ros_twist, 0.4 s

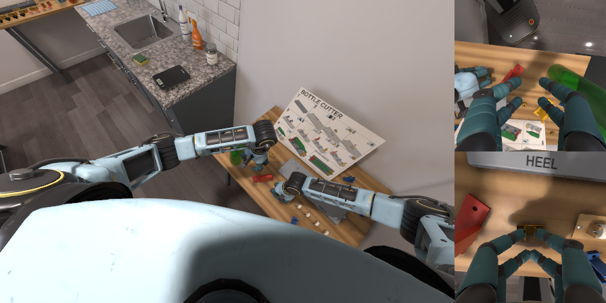R 314 -209 25, 0 0 -100, -50 -87 0, 13, tips 19 -15 130, 19 15 130, -19 5 127, -19 -6 127. L 383 -40 199, 1 1 -100, 51 86 1, 26, tips 18 21 131, 19 -21 131, -19 -21 131, -19 20 131. Base. Camera 115 12 803, 44 10 -89, 22 -98 0

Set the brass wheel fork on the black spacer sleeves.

right_twist: {linear: {x: 0.020, y: -0.010, z: 0.032}, angular: {x: 0.00, y: 0.00, z: -0.49}}
right_gripper: {position: 0.000}
right_thumb: {thumb_x: 0.000, thumb_y: 0.000, thumb_z: 0.000}
right_index: {index_x: 0.000, index_y: 0.004, index_z: 0.002}
right_middle: {middle_x: 0.000, middle_y: 0.005, middle_z: 0.003}
right_ring: {ring_x: 0.000, ring_y: -0.004, ring_z: 0.003}
left_twist: {linear: {x: 0.000, y: 0.000, z: 0.000}, angular: {x: 0.00, y: 0.00, z: 0.00}}
left_gripper: {position: 0.026}
left_thumb: {thumb_x: 0.000, thumb_y: 0.000, thumb_z: 0.000}
left_index: {index_x: 0.000, index_y: 0.000, index_z: 0.000}
left_middle: {middle_x: 0.000, middle_y: 0.000, middle_z: 0.000}
left_ring: {ring_x: 0.000, ring_y: 0.000, ring_z: 0.000}
cmd_vel: {linear: {x: 0.000, y: 0.000}, angular: {z: 0.000}}
